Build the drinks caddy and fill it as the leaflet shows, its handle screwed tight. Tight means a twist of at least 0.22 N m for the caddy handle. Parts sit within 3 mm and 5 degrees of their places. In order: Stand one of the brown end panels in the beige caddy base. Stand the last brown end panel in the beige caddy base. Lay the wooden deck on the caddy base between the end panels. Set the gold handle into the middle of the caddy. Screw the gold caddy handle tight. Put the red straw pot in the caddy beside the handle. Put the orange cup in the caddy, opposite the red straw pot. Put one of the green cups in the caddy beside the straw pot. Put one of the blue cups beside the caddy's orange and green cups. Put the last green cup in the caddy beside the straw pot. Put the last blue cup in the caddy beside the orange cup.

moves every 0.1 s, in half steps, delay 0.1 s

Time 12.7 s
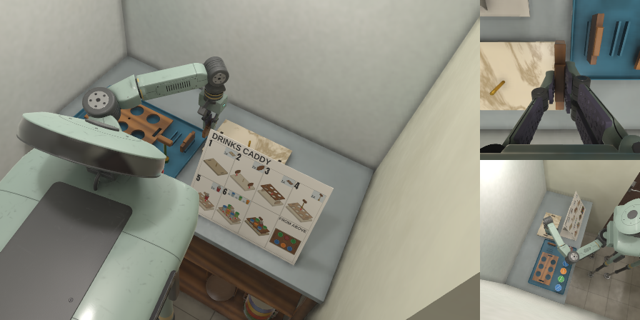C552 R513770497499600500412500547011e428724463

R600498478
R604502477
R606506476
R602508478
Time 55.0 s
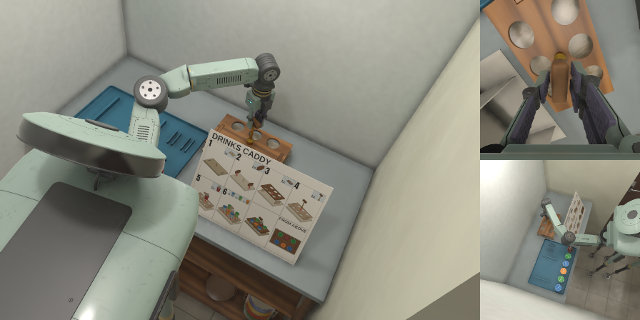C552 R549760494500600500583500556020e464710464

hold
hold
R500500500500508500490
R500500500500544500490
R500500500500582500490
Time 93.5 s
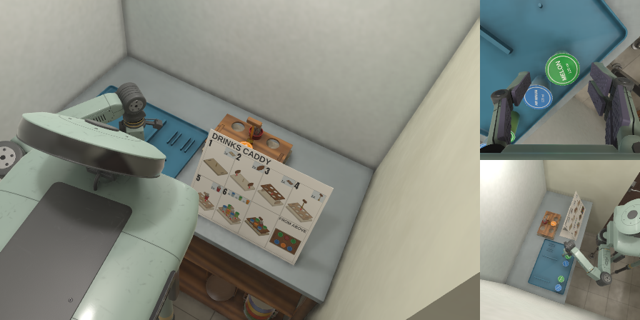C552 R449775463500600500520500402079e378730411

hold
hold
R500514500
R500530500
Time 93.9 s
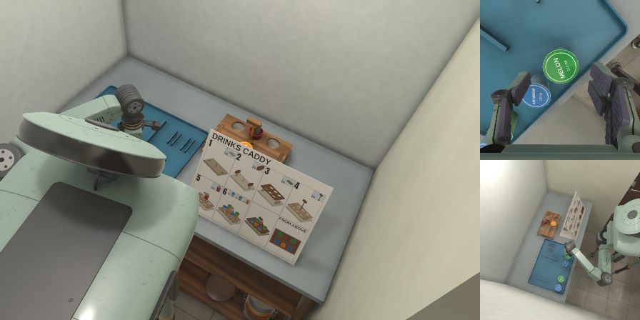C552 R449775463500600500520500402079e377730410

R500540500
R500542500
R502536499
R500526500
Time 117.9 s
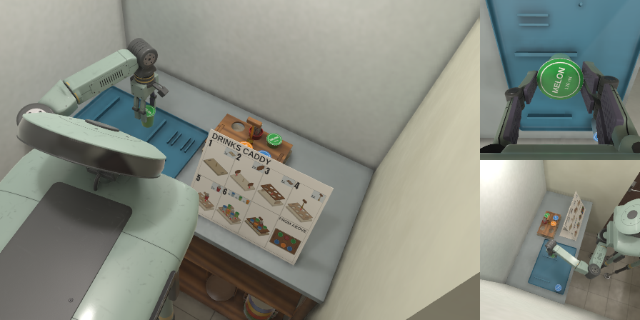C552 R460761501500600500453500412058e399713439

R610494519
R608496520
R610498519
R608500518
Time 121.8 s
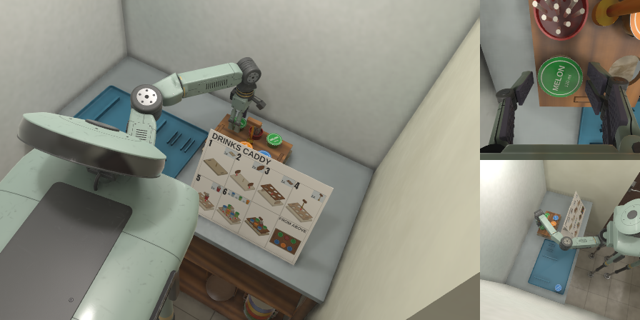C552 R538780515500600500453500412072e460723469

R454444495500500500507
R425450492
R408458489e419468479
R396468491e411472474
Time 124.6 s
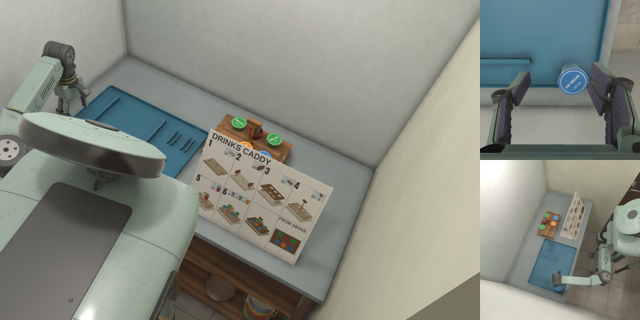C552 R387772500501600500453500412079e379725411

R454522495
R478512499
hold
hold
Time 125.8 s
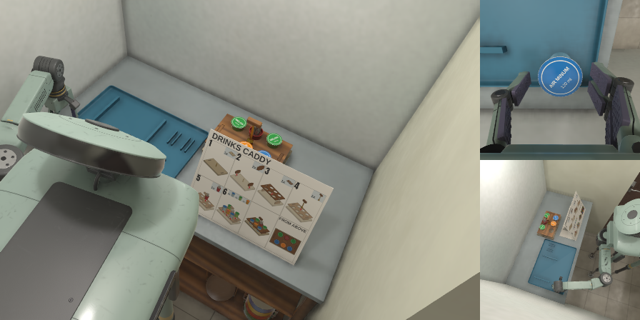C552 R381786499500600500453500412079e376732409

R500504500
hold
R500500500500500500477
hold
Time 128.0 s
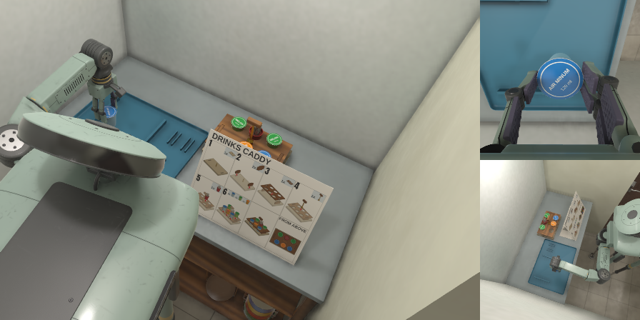C552 R424763497500600500453500412058e384718418

R615486496
R615488496
R614490495
R614494495
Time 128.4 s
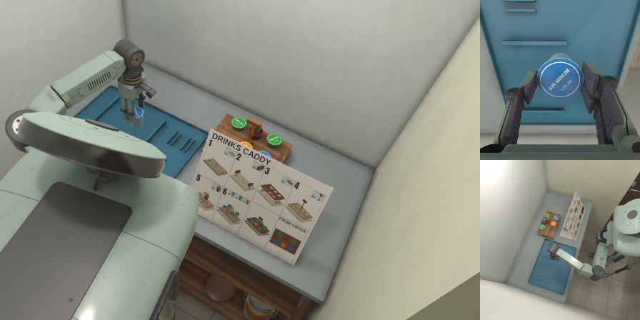C552 R448760496500600500453500412058e391713428

R616496494e554478553
R613498495e557496561
R614500495e559514568
R613504495e564510563
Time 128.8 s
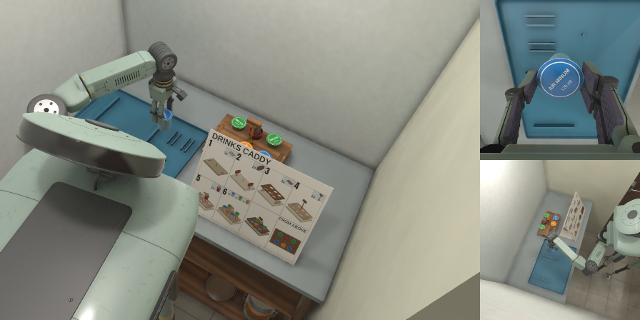C552 R475760495500600500453500412058e405711443

R615506496
R613506495
R614510495
R613514495
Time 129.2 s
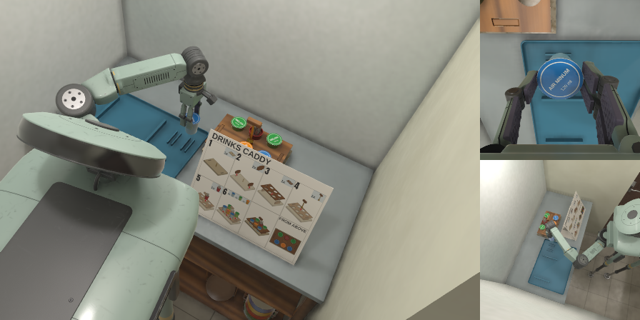C552 R496761494500600500453500412058e417711452

R608518495
R602520495
R575520496
R547520496
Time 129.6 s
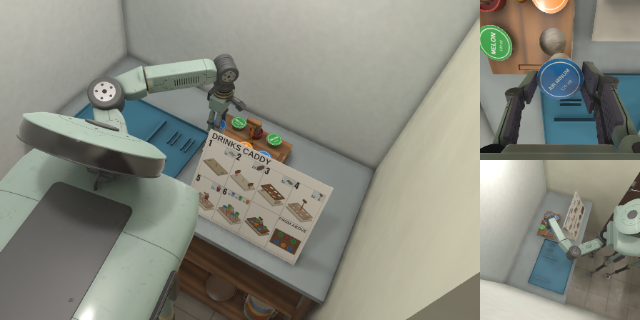C552 R522765493500600500453500412058e439712462

R523512499
hold
hold
hold
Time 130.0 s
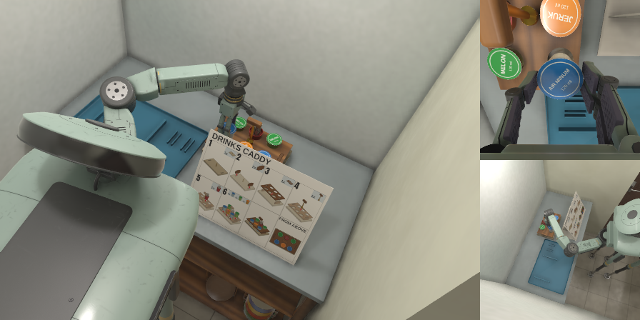C552 R526767493500600500453500412058e441712463

hold
R500522500
R499544498
R499556498
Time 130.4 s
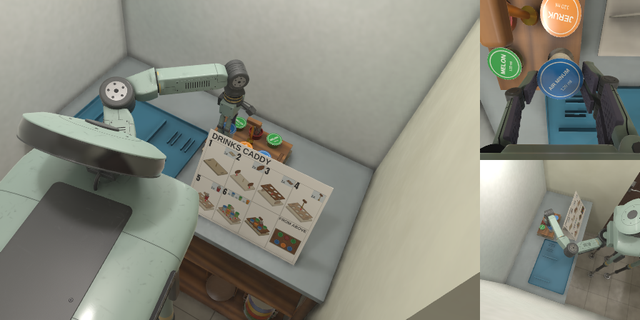C552 R526769493500600500453500412058e441713463

R500556500
R500546500
R500532500
R500516500
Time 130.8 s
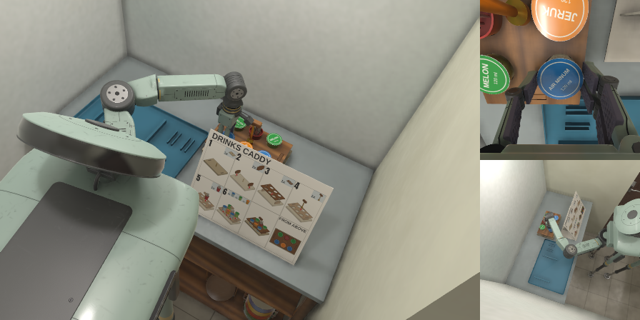C552 R526780492500600500453500412058e440718465

hold
hold
R500502500500500500514
hold
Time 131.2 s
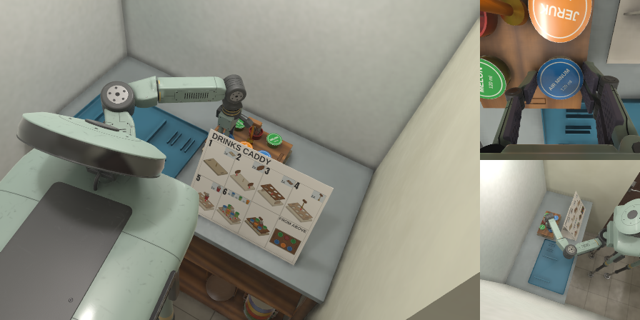C552 R526782492500600500453500412058e440719465

hold
hold
hold
hold
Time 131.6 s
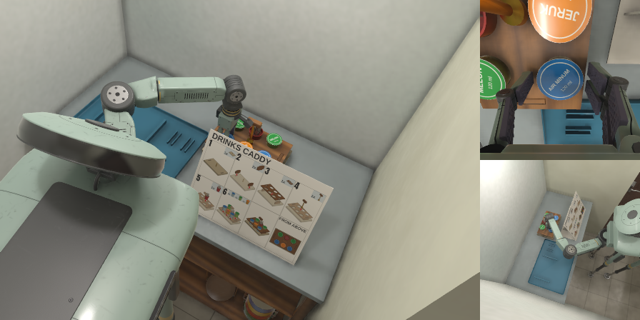C552 R526783492500600500453500412072e440719465

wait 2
R500480500
R500460500
R498444501
R496434501
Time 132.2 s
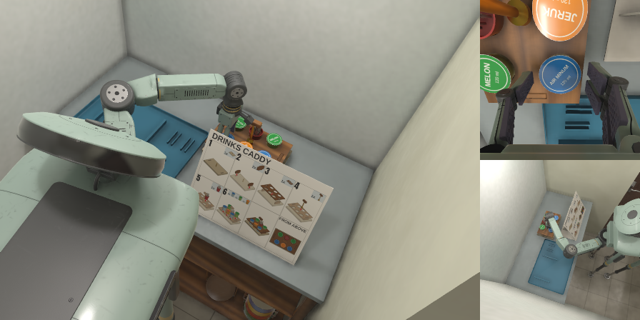C552 R526777492500600500453500412072e440717465

R491422505
R480412509500500500540
R466410518500500500540
R455420524498500501540
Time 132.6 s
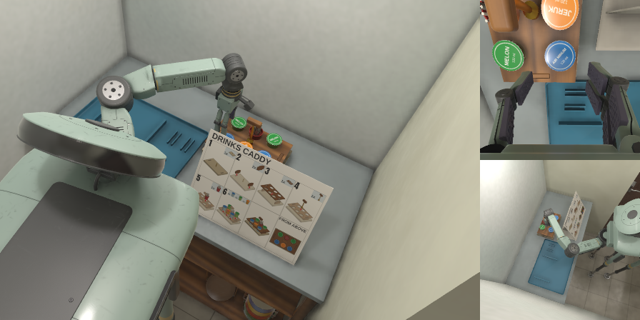C552 R522757495501600501453501412079e438709461

R445444530499500503540
R440468533501500502534
R448488528
R468500517
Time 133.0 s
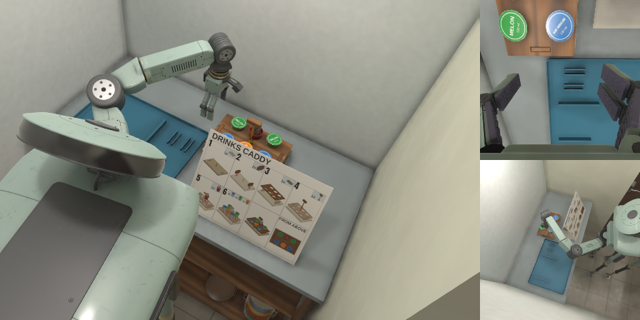C552 R511749500500600500453500412108e434706458

R486504509
hold
hold
R500500500
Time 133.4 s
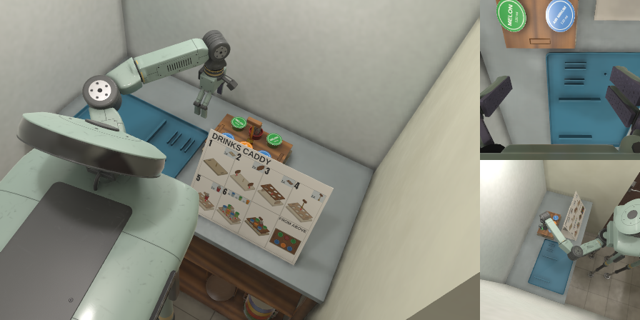C552 R509750502500600500453500412120e432707458

hold
hold
hold
hold
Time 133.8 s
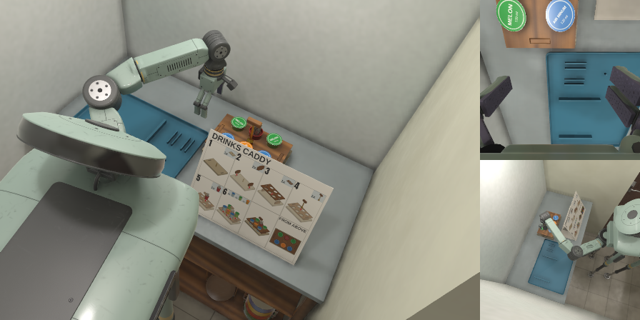C552 R508750502500600500453500412120e432707458

hold
hold
hold
hold
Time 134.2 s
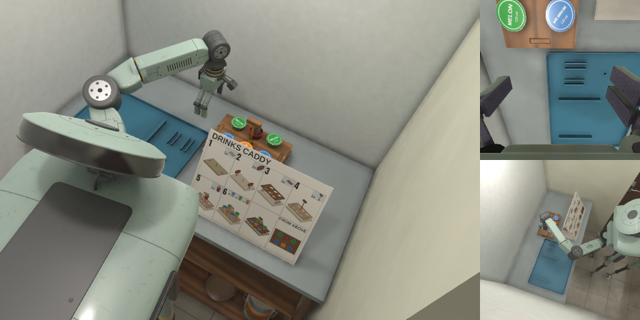C552 R508750502500600500453500412120e432707458

done
